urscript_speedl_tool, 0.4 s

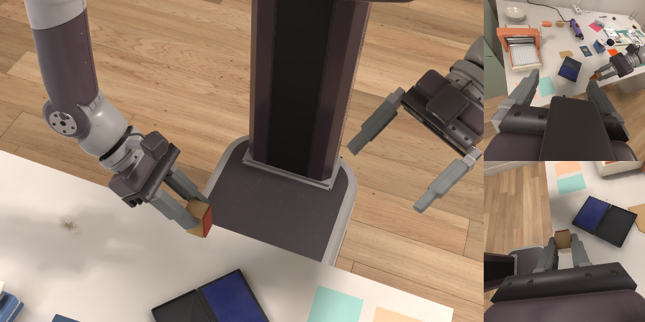R -71 705 447, 66 70 -28, -38 0 -92, 27. L 177 547 401, -69 50 -53, -66 -10 75, 94. Camera 796, 0 79 61, 100 0 0

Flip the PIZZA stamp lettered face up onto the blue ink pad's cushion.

speedl(in_tool([0.010, 0.009, -0.001, -0.04, -0.01, -0.26]), a=5) # right
rq_move(207) # right
speedl(in_tool([0.000, 0.000, 0.001, 0.00, 0.00, 0.00]), a=5) # left
rq_move(0) # left
